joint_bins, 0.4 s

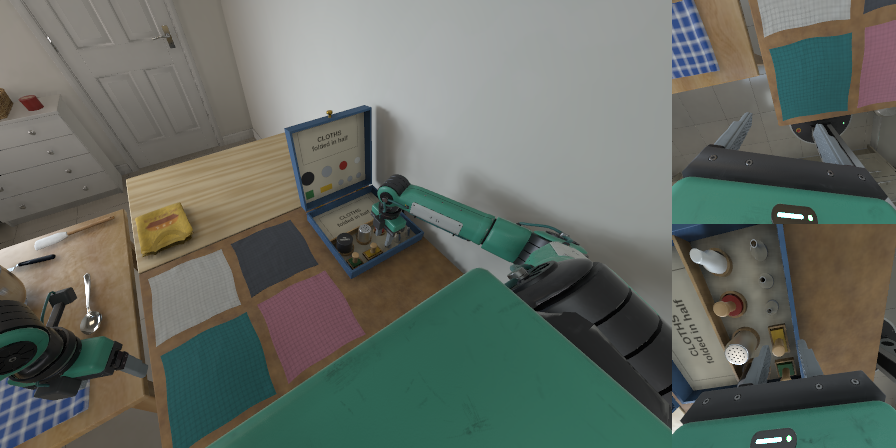R joints 14 55 -25 98 -124 88 -70, 501 -462 890, 0 0 -100, -100 0 0, 40. L joints 41 55 -51 131 67 -103 43, 420 252 1043, 0 0 -100, -36 -93 0, 91. Torso joints 788. Base. Head -31 49. Camera 121 -42 1576, 56 -34 -75, -52 -85 0

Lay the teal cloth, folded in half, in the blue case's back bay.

127 116 114 159 113 140 164 102 126 128 118 123 121 137 81 193 128 128 128 128 128 128
